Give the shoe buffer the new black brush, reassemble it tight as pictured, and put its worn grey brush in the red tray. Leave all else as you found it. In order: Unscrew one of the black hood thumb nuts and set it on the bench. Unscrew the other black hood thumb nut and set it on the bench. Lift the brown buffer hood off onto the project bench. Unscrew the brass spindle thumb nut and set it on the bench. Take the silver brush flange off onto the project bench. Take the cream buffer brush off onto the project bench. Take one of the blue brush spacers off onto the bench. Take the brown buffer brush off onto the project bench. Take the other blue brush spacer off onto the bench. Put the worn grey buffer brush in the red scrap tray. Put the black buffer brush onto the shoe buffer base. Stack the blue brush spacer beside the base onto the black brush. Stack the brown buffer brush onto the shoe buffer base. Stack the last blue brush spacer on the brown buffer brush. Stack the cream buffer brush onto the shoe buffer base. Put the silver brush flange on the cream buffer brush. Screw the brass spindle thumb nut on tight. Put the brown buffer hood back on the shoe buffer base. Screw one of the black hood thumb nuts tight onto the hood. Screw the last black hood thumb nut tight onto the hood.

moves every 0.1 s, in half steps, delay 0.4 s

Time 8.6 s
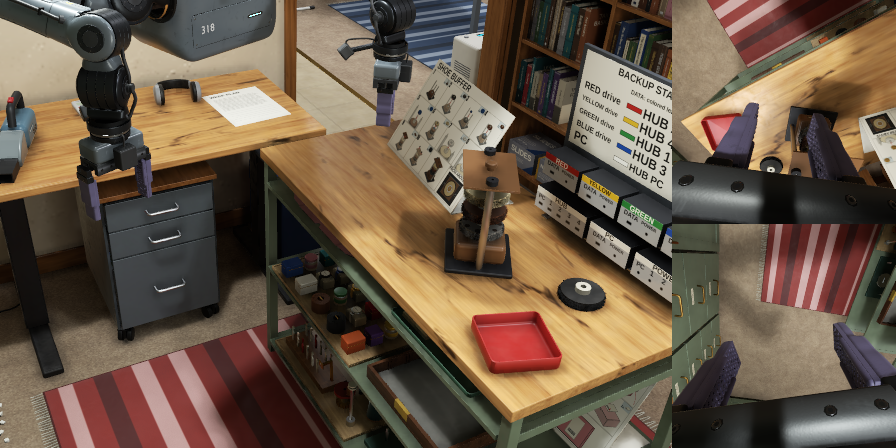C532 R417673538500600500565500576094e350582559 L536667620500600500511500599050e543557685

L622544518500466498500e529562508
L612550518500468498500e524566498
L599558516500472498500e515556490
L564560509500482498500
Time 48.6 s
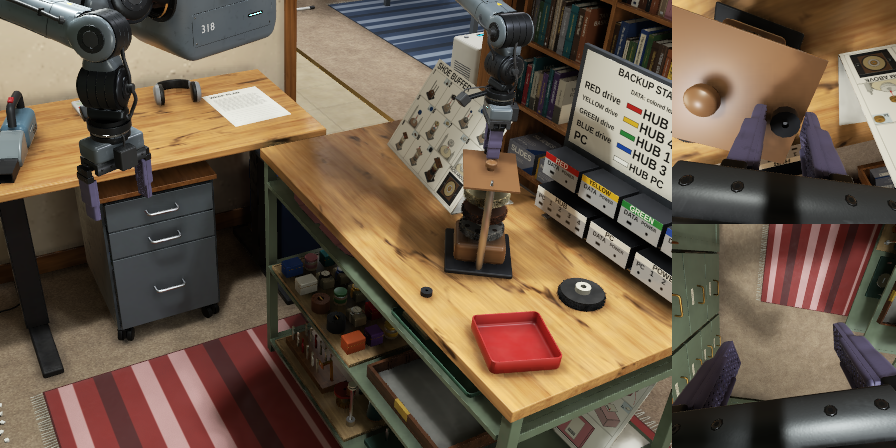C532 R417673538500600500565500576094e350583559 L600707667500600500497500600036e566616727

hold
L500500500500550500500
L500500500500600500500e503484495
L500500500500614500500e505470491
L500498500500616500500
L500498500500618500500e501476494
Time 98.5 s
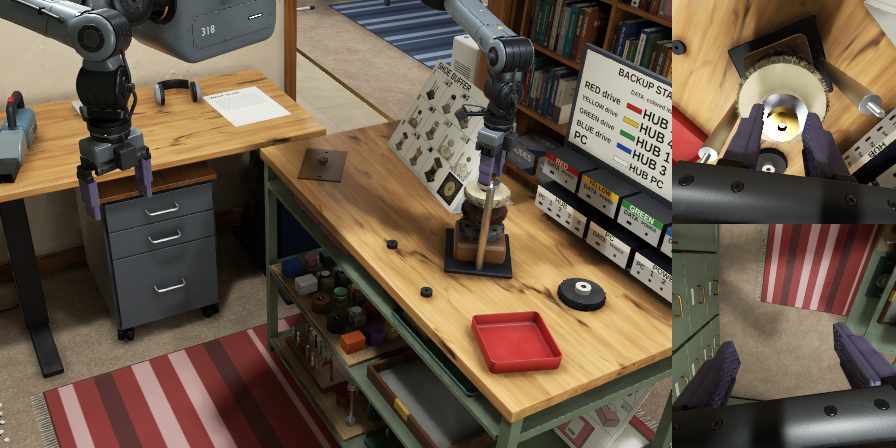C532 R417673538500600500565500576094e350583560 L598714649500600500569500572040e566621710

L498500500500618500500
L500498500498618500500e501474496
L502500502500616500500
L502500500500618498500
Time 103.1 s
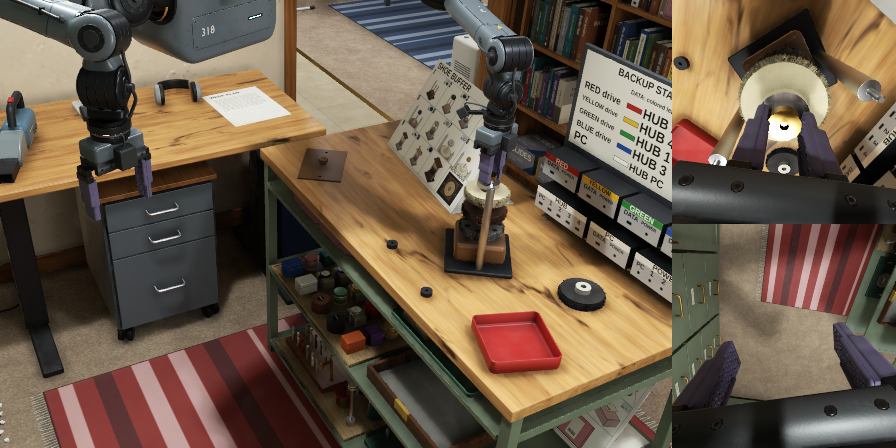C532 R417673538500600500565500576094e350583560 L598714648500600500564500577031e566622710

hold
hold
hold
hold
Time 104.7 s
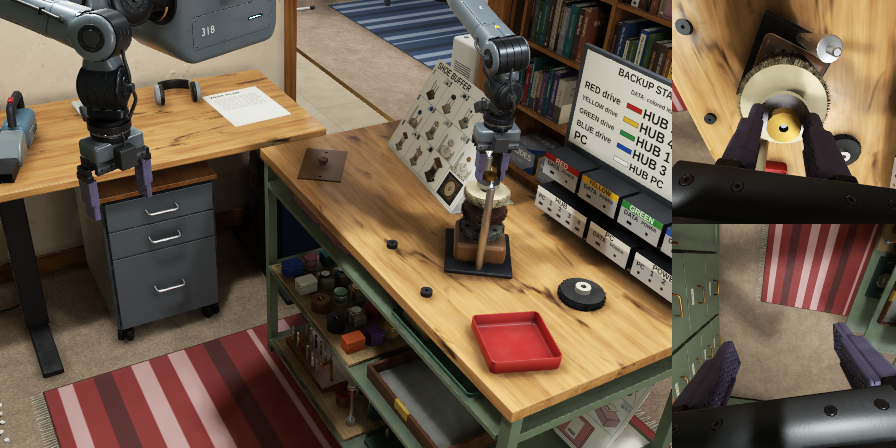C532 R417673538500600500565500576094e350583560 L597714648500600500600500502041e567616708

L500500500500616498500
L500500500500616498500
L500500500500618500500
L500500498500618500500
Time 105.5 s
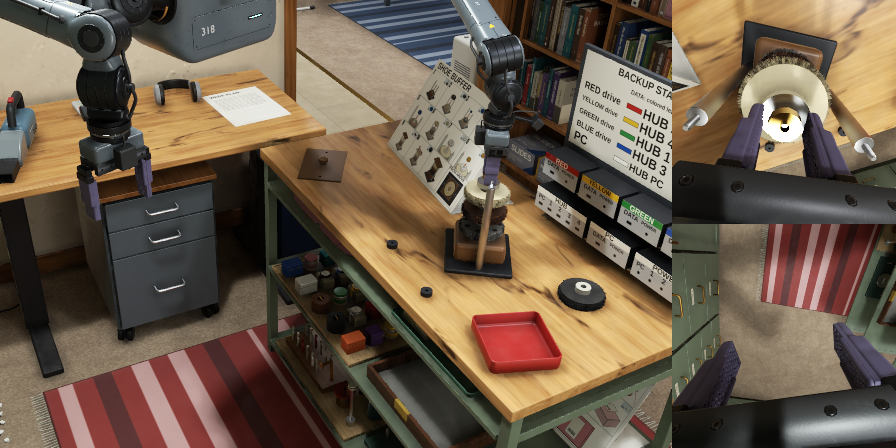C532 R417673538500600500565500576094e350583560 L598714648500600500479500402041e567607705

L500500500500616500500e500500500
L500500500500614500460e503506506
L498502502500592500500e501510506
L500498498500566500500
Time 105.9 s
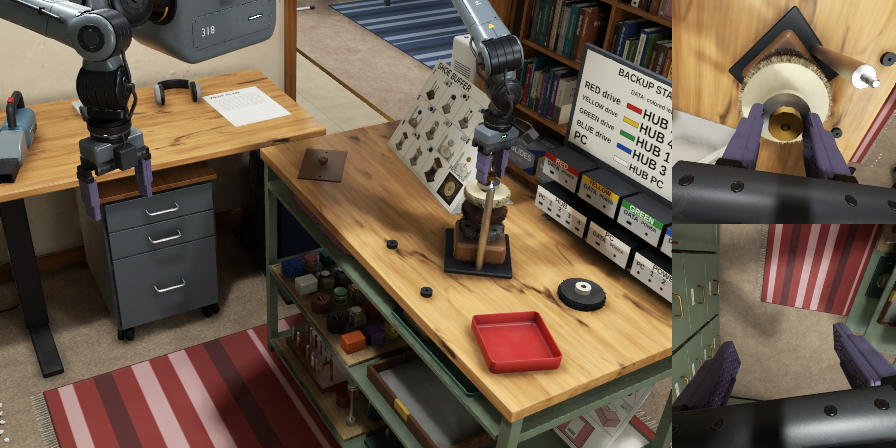C532 R417673538500600500565500576094e350583560 L598714649500600500411500455041e567606704

L500502500500536500500
hold
hold
L500500500500500500500
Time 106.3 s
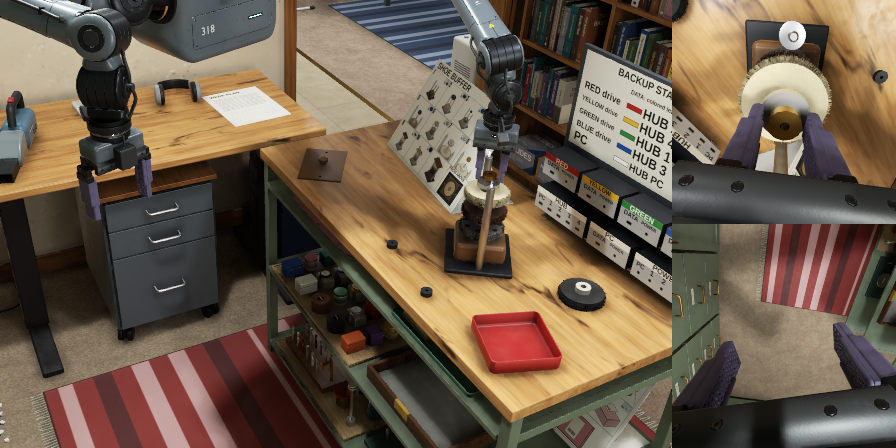C532 R417673538500600500565500576094e350583560 L597714649500600500404500529040e567607705

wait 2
L500500500500450500500
L500500500500400500500
L500500500500384500500
L502500500500382500500
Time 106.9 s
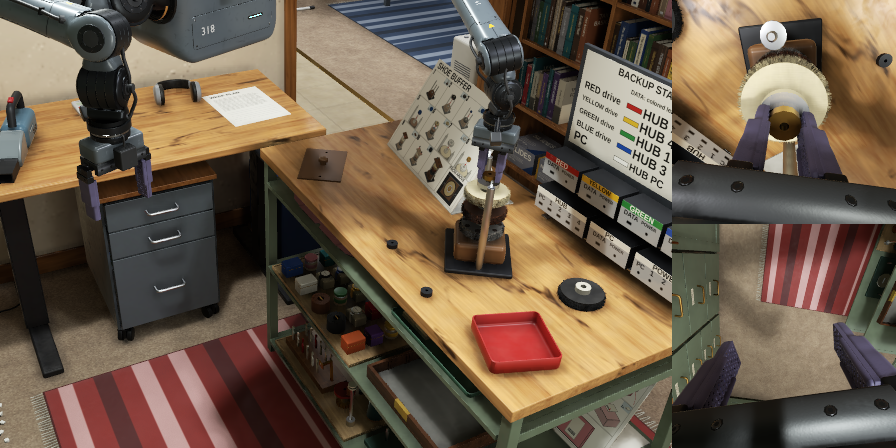C532 R417673538500600500565500576094e350583560 L597714649500600500408500539030e567606705

L502500500500382500500
L502500500500384500500
L502500500500384500500
L502500500500382500500
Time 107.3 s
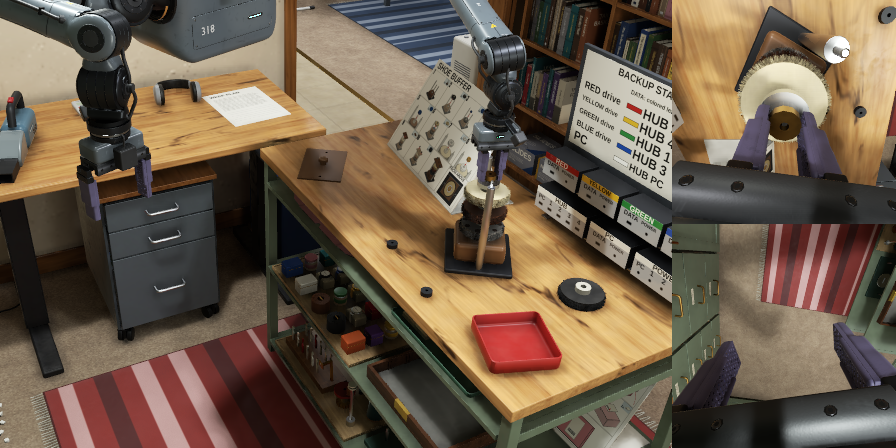C532 R416673538500600500565500576094e350583560 L597714649500600500405500469030e567610706

L504500499500382500500
L504500501500382500500e499514506
L500500502500382500500e501502504
L500500502500382500500
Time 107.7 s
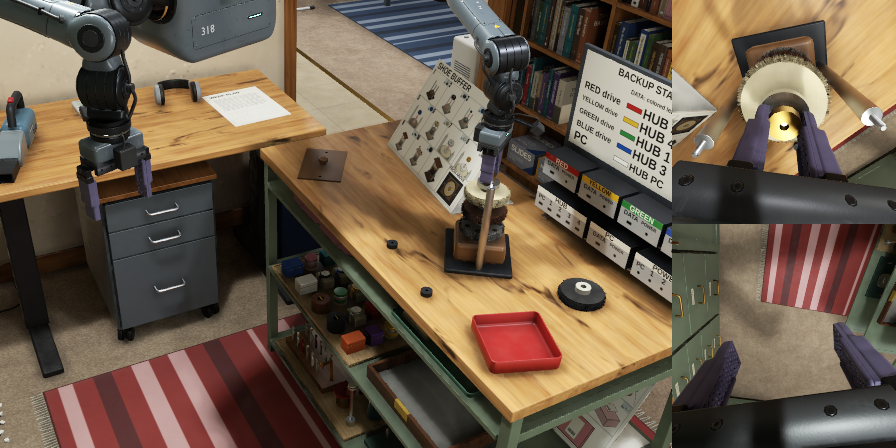C532 R416673538500600500565500576094e350583560 L597714648500600500464500407030e567616708

L500500502502382500500e500498498
L502500502502382500500e499490496
L500500502500382500500e502496498
L500500502500382500500e500502502
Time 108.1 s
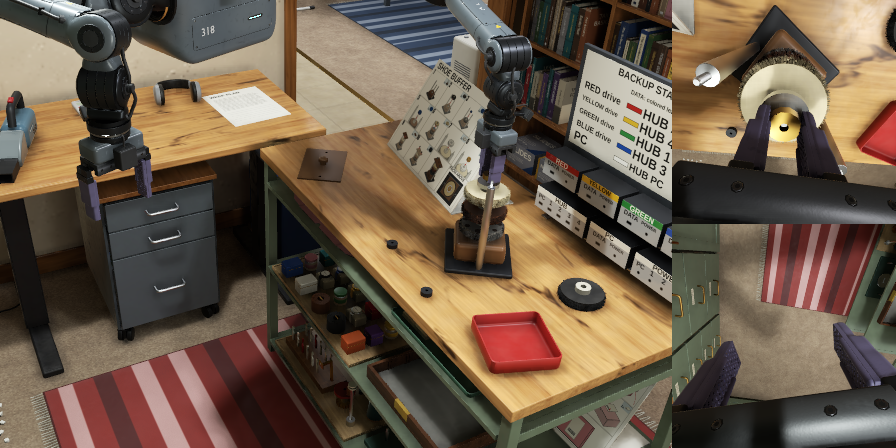C532 R416673538500600500565500576094e350583560 L597714648500600500551500414029e567619709

L500500502500384500500e502500500
L500500502500384500500
L500500502500382502500e501500496
L500500502500382502500
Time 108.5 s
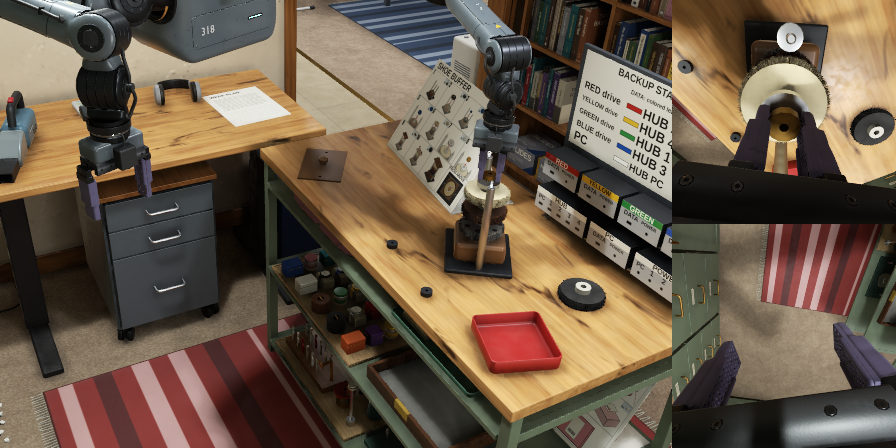C532 R417673538500600500565500576094e350583560 L597714648500600500599500487029e567619709

L500500502500382500500e502498498
L500500502500386500511
L500500502500408500500
L500500502500434502500
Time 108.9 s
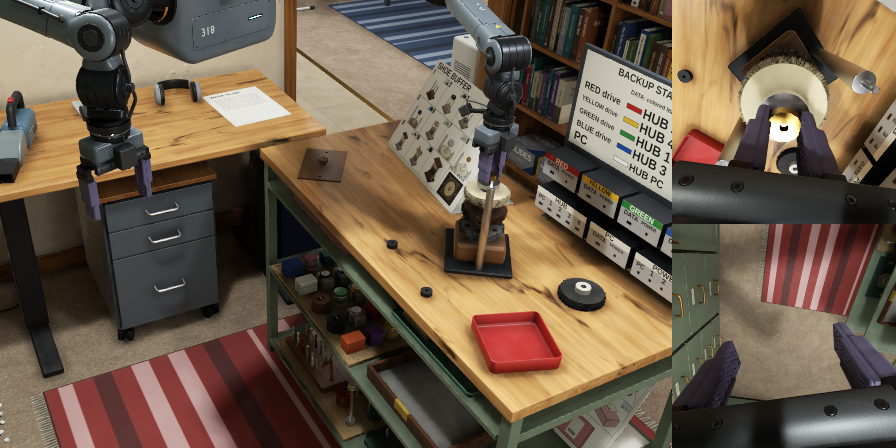C532 R416673538500600500565500576094e350583560 L597714648500600500572500569029e567619709

L500500502500464500500
hold
hold
hold
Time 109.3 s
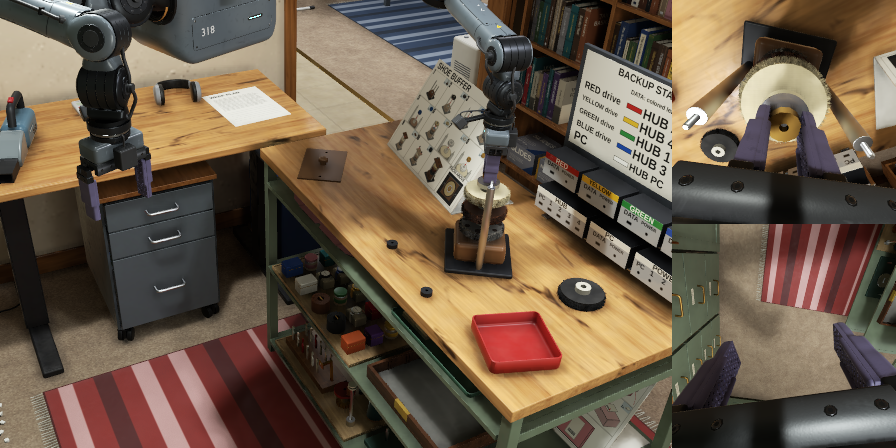C532 R416673538500600500565500576094e350583560 L597714648500600500505500600029e566620710

hold
hold
L500500498500550500500e501486496
L500500498500600500500
L502500500500616500500
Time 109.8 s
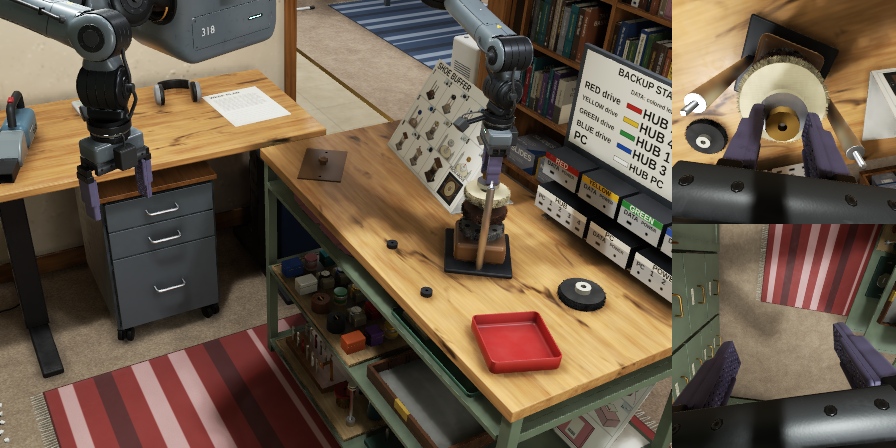C532 R417673538500600500565500576094e350583560 L597714649500600500494500600040e566621710

L500500502500616500500
L500500500500616500500e501476494
L500500500500616500500
L500498498500618500500
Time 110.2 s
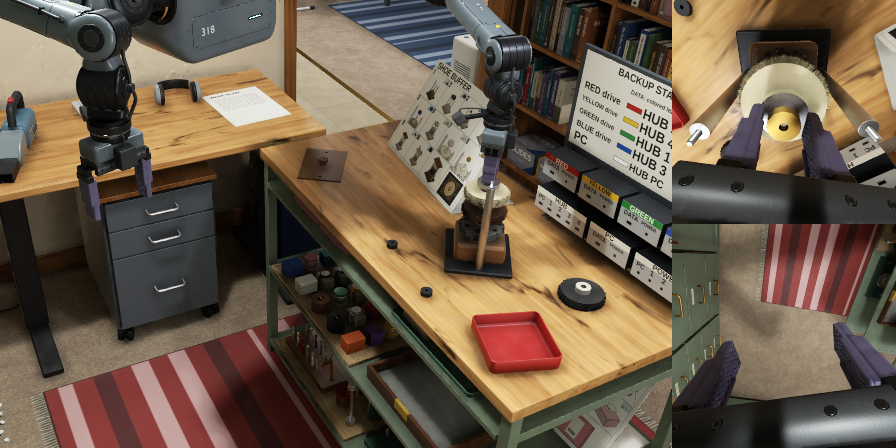C532 R417673538500600500565500576094e350583560 L597714648500600500542500591040e567619710

L500500500500618500500e501476490
L500500500500616500500
L500500500500616500500
L500500500500618500500
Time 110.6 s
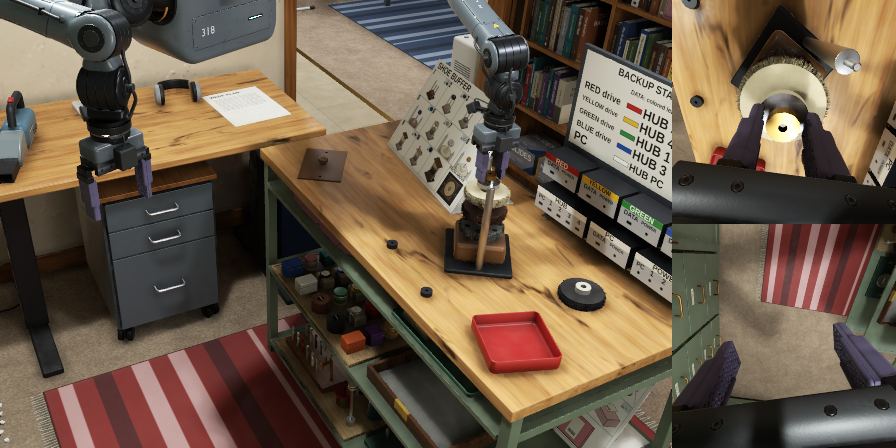C532 R417673538500600500565500576094e350583560 L598714649500600500597500525040e567615708

L500500500500616498500e496472486
L500498500500616500500e499480490
L500498500500618500500
L500500500500618500500e500502500
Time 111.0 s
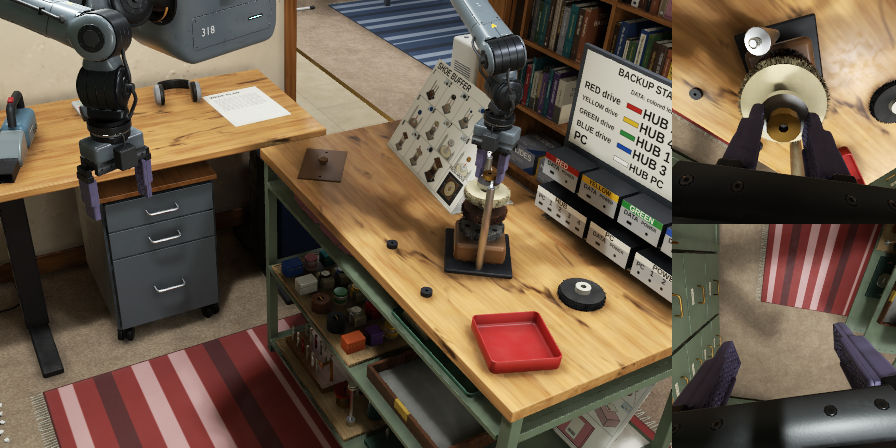C532 R417673538500600500565500576094e350583560 L597714649500600500580500440040e567610706

L500500500500616500500e503506506
L500502502500616500500e503504506
L500500500498618500500
L500500500500618500500e503500504
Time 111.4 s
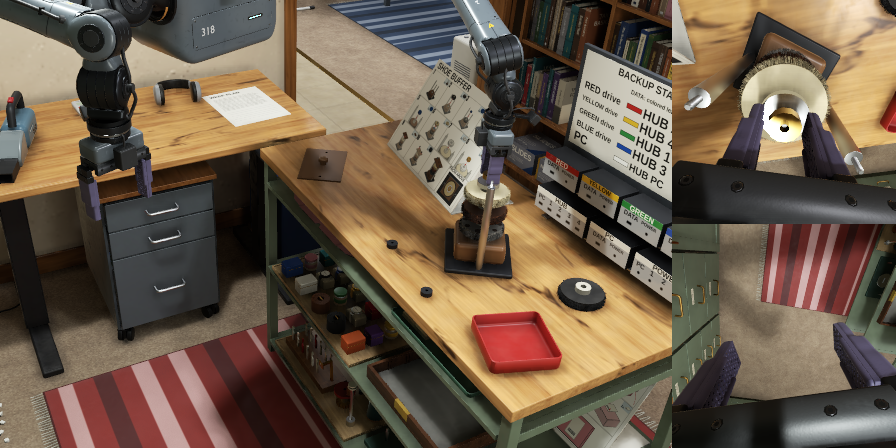C532 R417673538500600500565500576094e350583560 L597714648500600500503500400040e567606704

L500500500500616500500
L500500500500616500500e500496498
L502498498498614500460e501506504
L500500502500592500500e501518510
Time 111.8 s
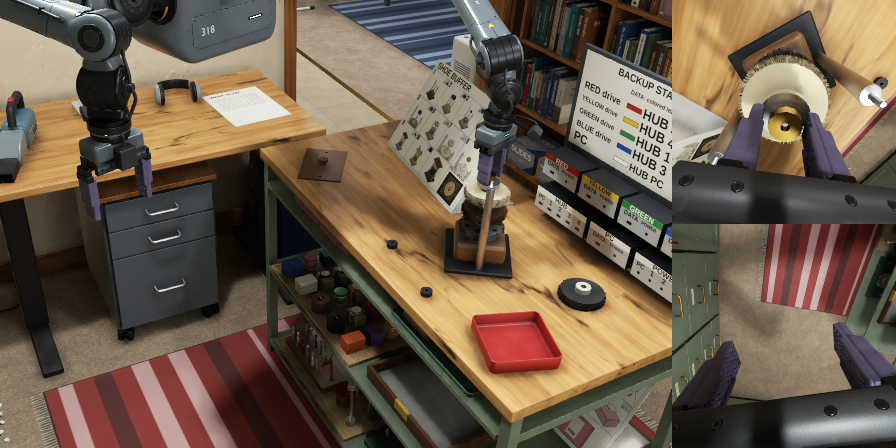C532 R417673538500600500565500576094e350583560 L597714649500600500424500436040e567606704

L500502500500566500500
L500502500500536500500
hold
hold
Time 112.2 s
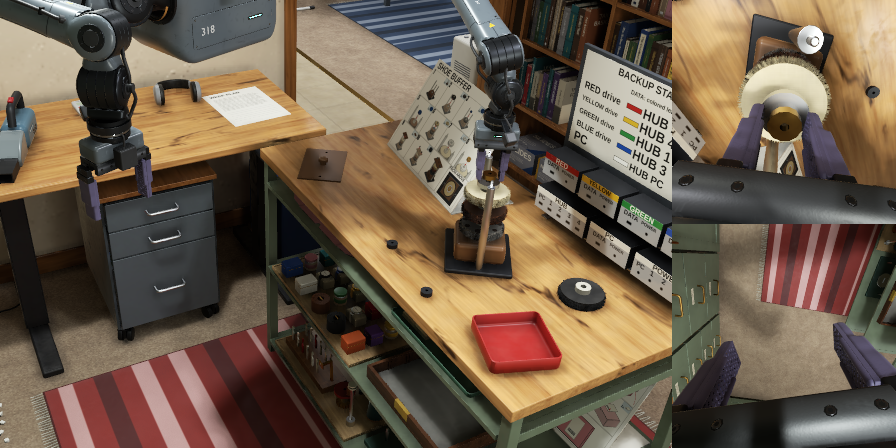C532 R417673538500600500565500576094e350583560 L598714649500600500401500515040e567606705

hold
hold
L500500500500450500500
L500498500500400500500
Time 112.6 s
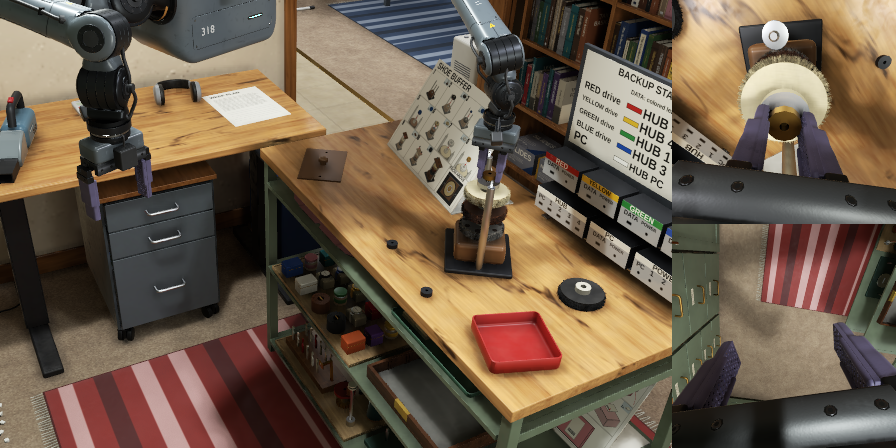C532 R417673538500600500565500576094e350583560 L597714649500600500407500537031e567607705

L500498500500384500500
L502498498500384500500
L502498500500384500500
L502498500500382500500
L502498500500382500500
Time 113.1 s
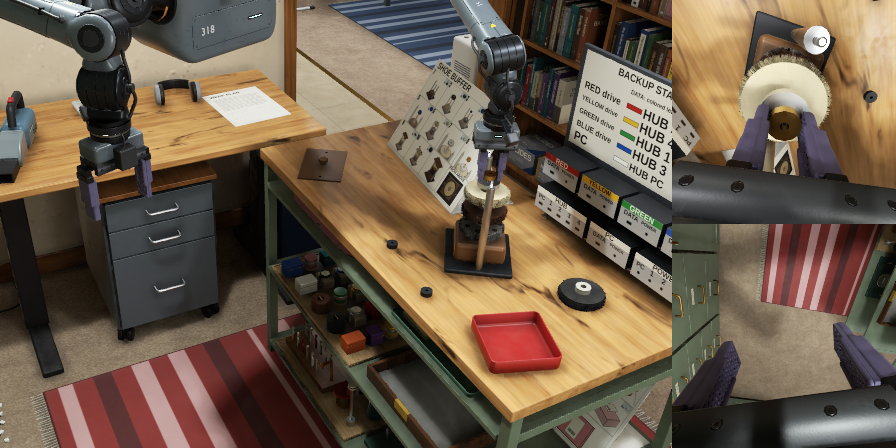C532 R416673538500600500565500576094e350583560 L597714649500600500401500489031e567610706

L504498499500384500500
L504498499500382500500e499514504
L504496501500382500500e500502502
L504496501500384500500
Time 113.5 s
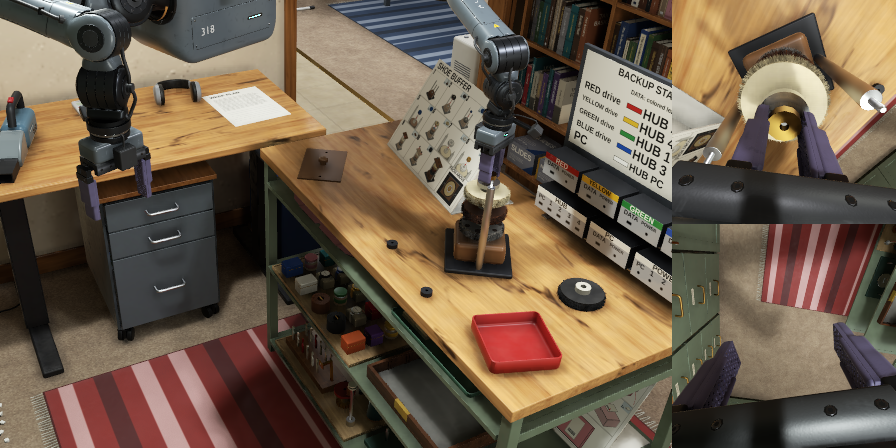C532 R416673538500600500565500576094e350583560 L597714649500600500446500416031e567615708

L504496501500384500500e502496498
L504496501500382500500
L503496504502382500500e500496500
L503496504502382500500e500496500
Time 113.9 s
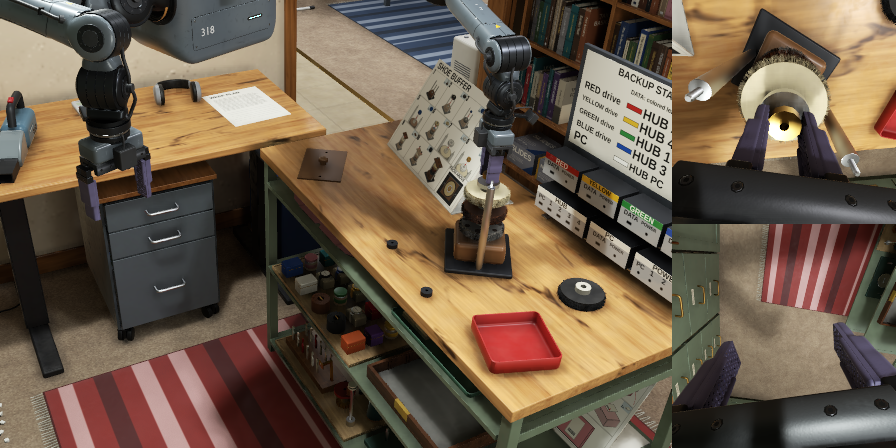C532 R416673538500600500565500576094e350583560 L597714648500600500531500405031e567618709

L503496504500382500500e502494500
L503496504502384500500e500496498
L501496504502384502500e500494498
L501494504500382500500
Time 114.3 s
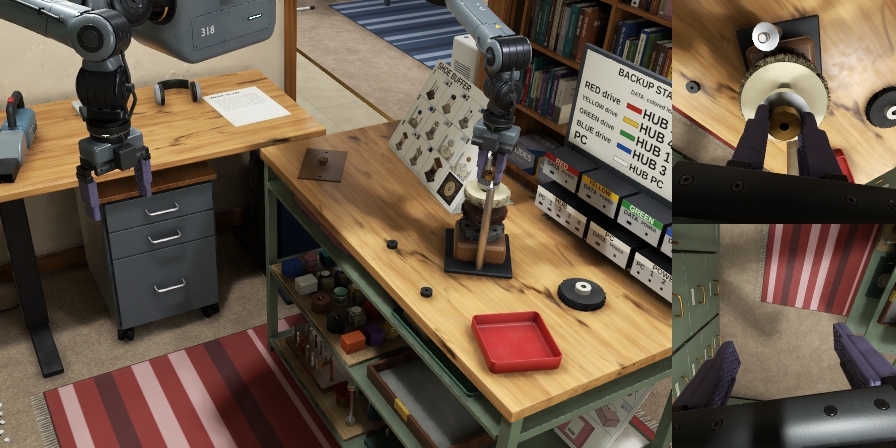C532 R416673538500600500565500576094e350583560 L597714648500600500594500465031e567619709

L501494504500382500500e501494504
L501494504500384502500
L500496502500388502500
L498502502502408502500
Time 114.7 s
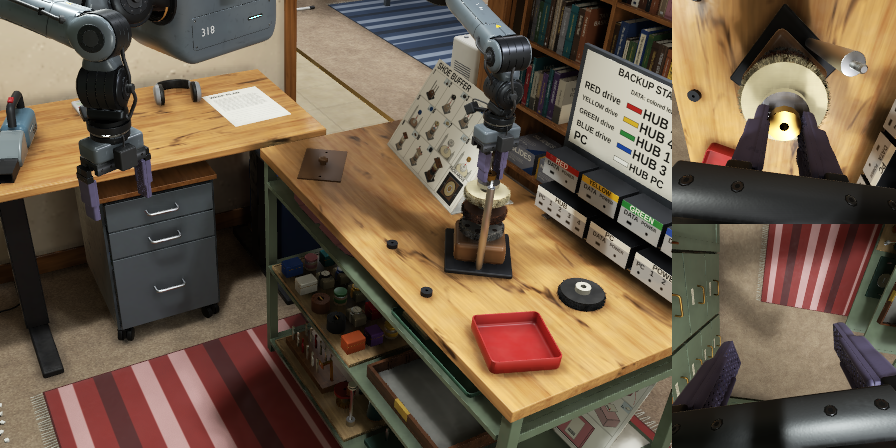C532 R416673538500600500565500576094e350583560 L598714648500600500586500551031e567618709

L498500502500434500500e500508502
L498500500500464500500
hold
hold
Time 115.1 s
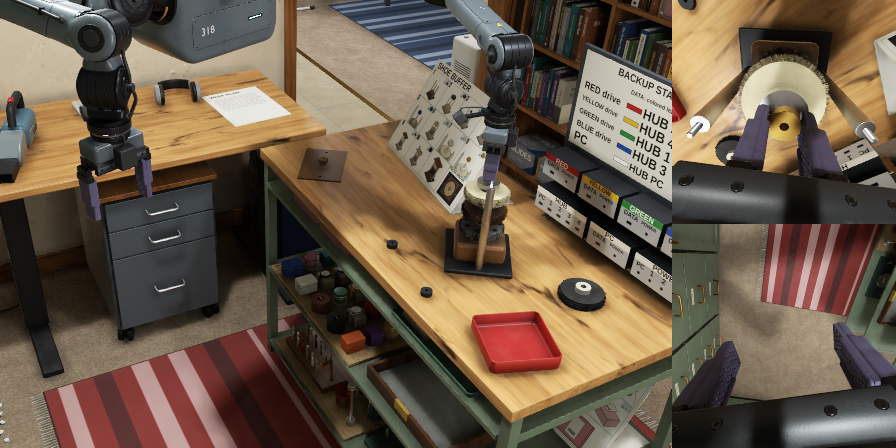C532 R417673538500600500565500576094e350583560 L598713648500600500517500598031e567620710

L496474501500504500500
L490452503500514500500
L463466510500548500500
L435498514500582500500e503474534
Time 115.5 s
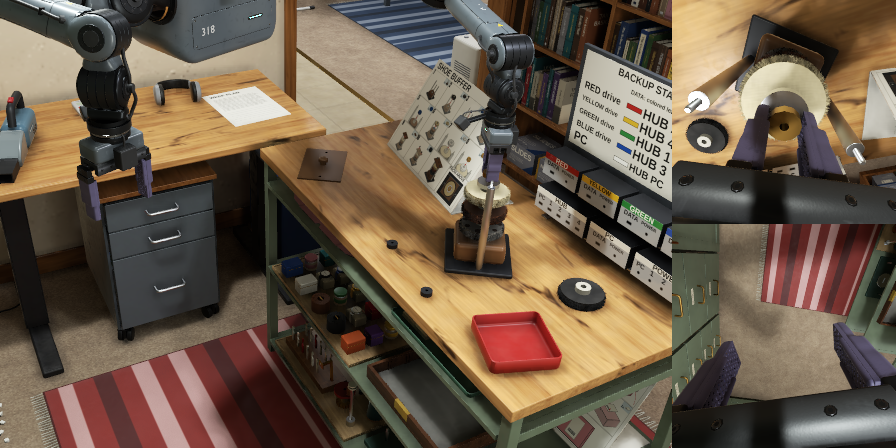C532 R417673538500600500565500576094e350583560 L598713648500600500494500600031e566621710

L420528518500598500500e504478526
L420544518500604502500e499498522
L422554518500604502500e498512516
L424556517500604500500e499512508
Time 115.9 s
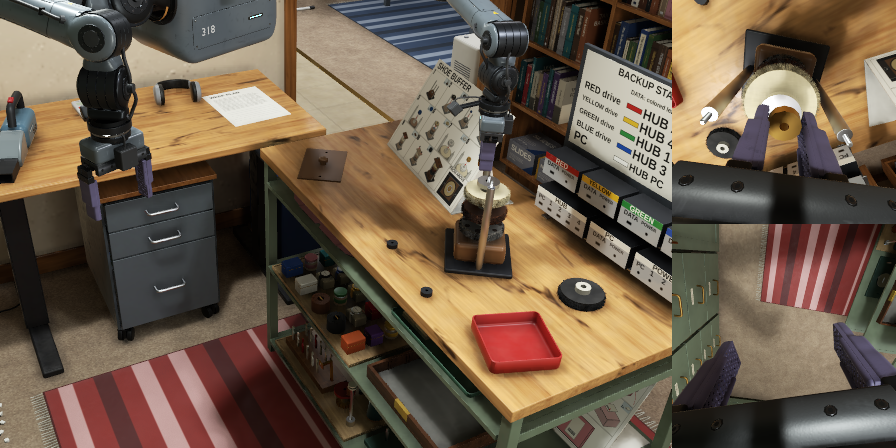C532 R417673538500600500565500576094e350583560 L592707650501600500520500598031e567618714

L428558517500604500500e498524510
L430560517500604500500e497530505
L430566517500602500500e497524494
L431566514500604500500e498520484
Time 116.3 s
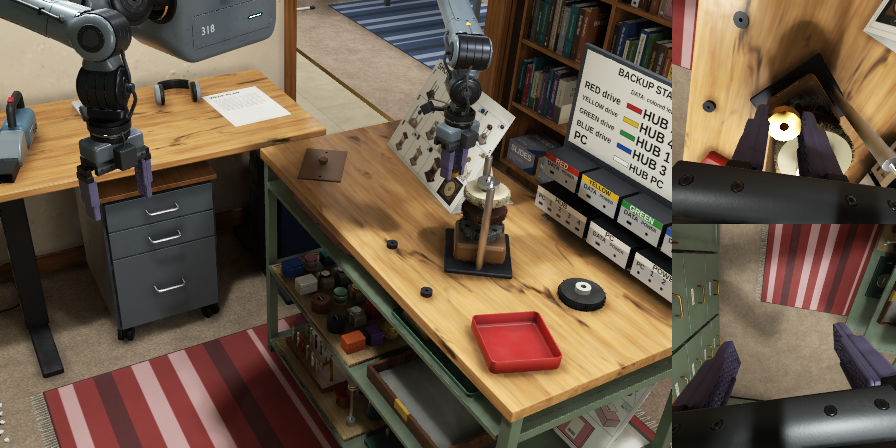C532 R416673538500600500565500576094e350583560 L574717654500600500584500555031e567616719

L433566514500604500500e497522480
L431566514500604502500e496526476
L432566516500604500500e496526472
L432566516498604500500
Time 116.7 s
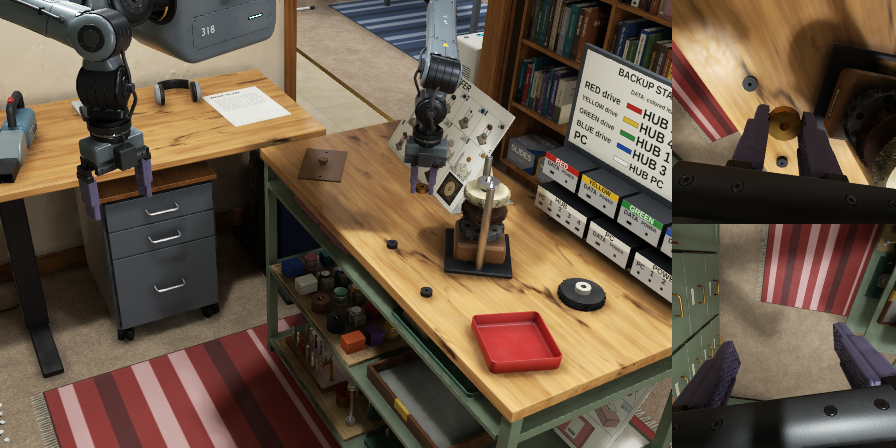C532 R417673538500600500565500576094e350583560 L559731657500600500598500479031e566621719

L433566514498604500500e487546480
L438568515500598500500e483554482
L453570511500570500500e482554485
L475568506500540500500e479558495
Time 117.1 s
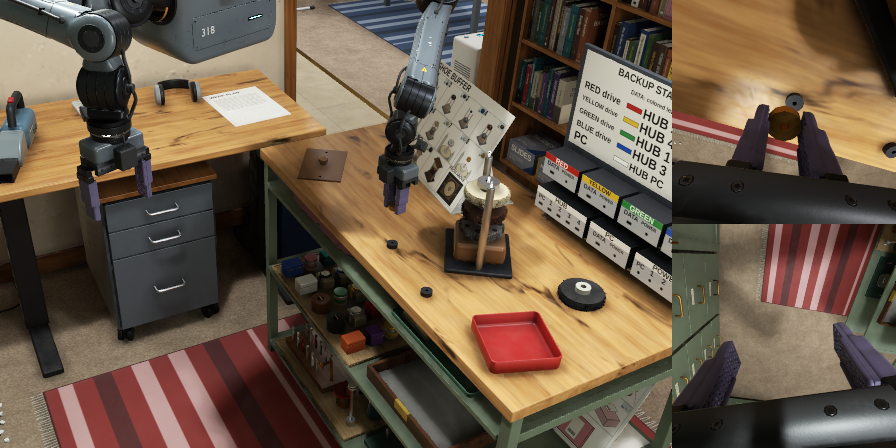C532 R417673538500600500565500576094e350583560 L544746660500600500553500415031e566627713

L490552501
L498534500498504500523
L502516500
hold
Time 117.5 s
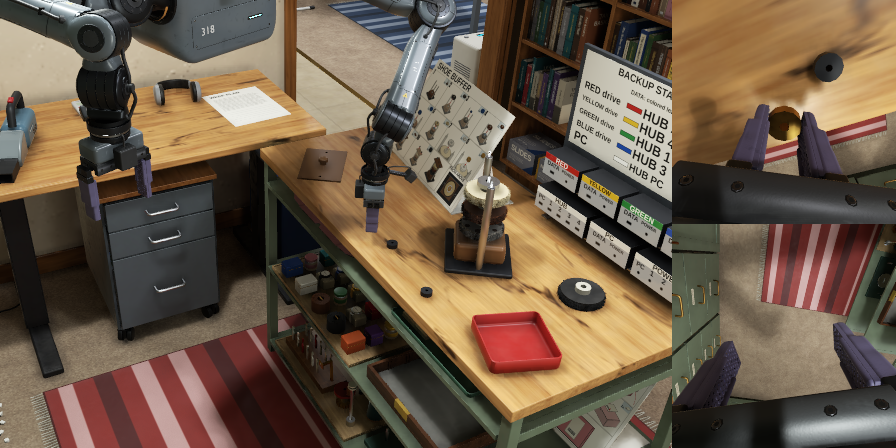C532 R416673538500600500565500576094e350583560 L532761663500600500494500400031e562638708

hold
hold
L502500500
hold
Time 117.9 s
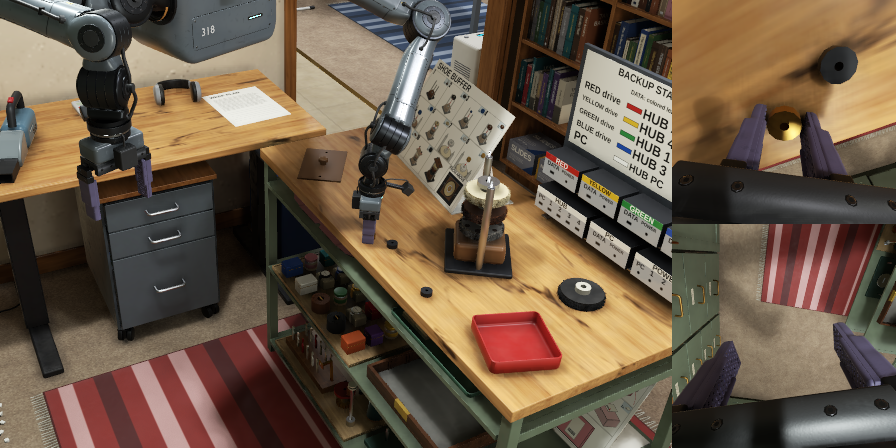C532 R417673538500600500565500576094e350583560 L531768663500600500489500401043e559645708

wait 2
L502476500500500500518
L506448499
L527426494
L549416489
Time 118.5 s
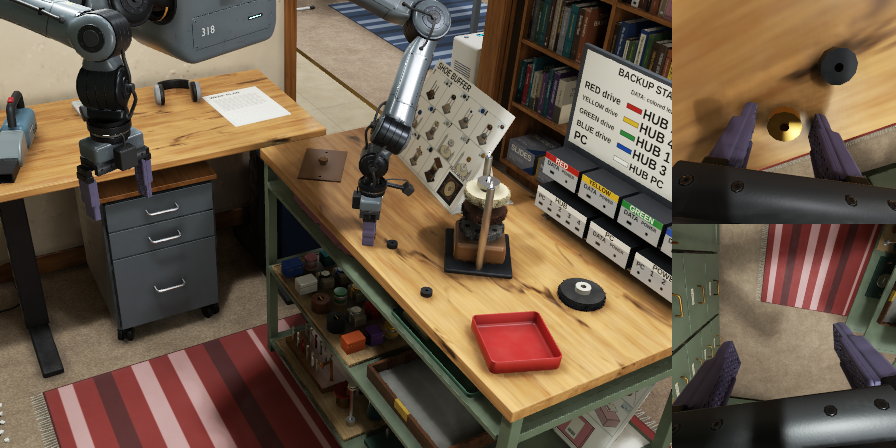C532 R417673538500600500565500576094e350583560 L531768663500600500489500401054e560645708

L572414483
L586418481e516436514
L590420479
L592418478502502500500
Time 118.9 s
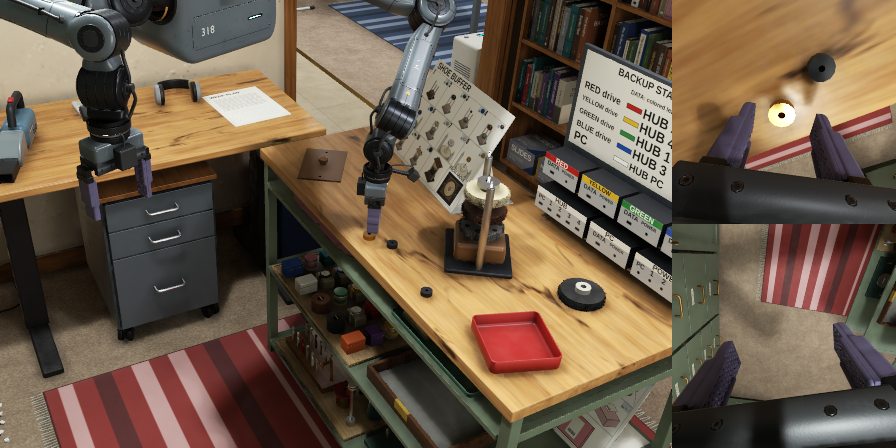C532 R416673538500600500565500576094e350583560 L535756662500600499489499401064e562639711

L592420480
L592420478
L592420478
L592420478
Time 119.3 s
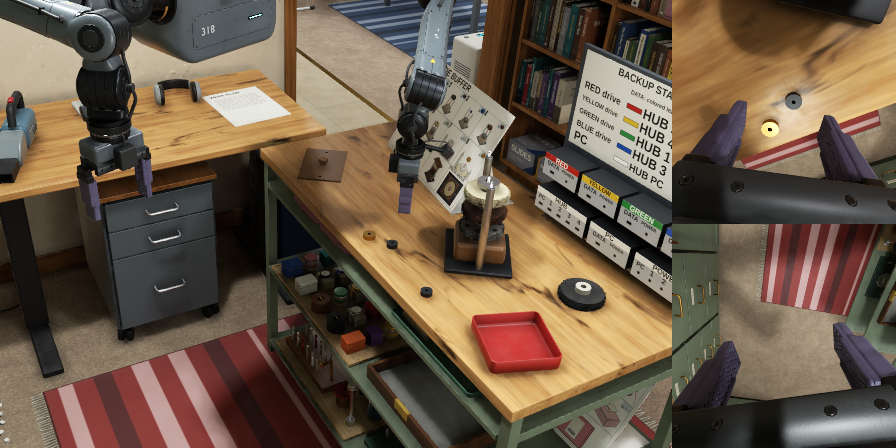C532 R417673538500600500565500576094e350583560 L554737658500600499489499401072e566625716

Re502500500 L594420478e502456484
L592428478e502458475
L586460479
L574500483
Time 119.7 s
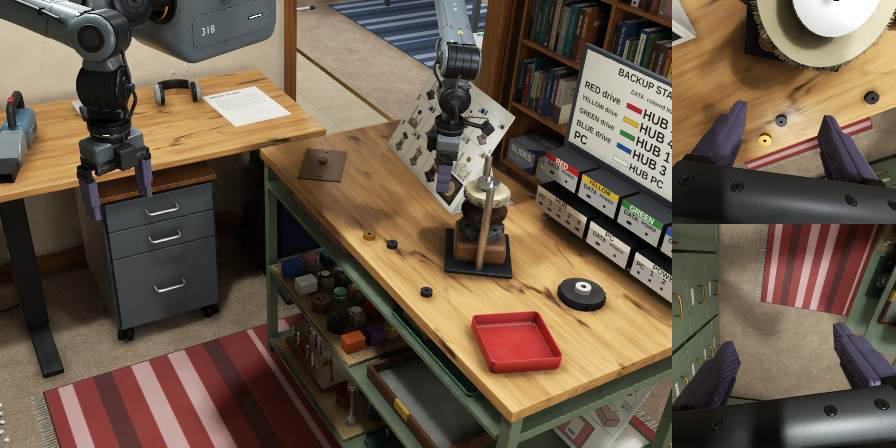C532 R417673538500600500565500576094e350583560 L574719653500600500488500401072e567615717

L543534490
L514552496
L500550502
L498532500
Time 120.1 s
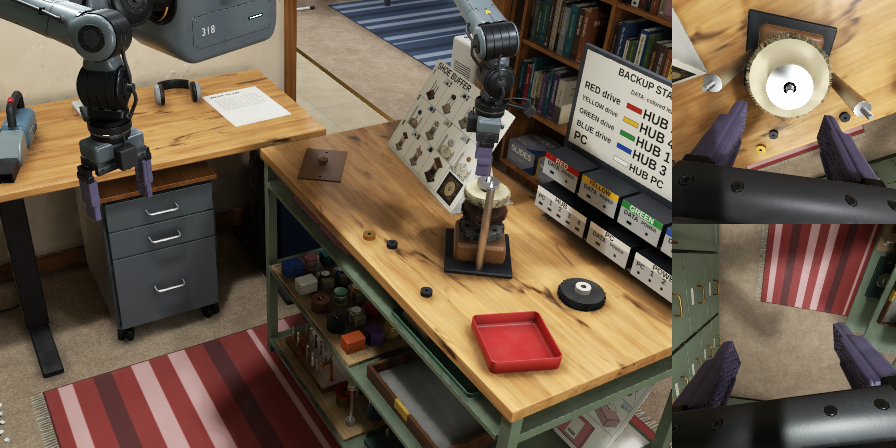C532 R417673538500600500565500576094e350583560 L594707649499600500488500401072e567607712

L500514500
hold
hold
hold
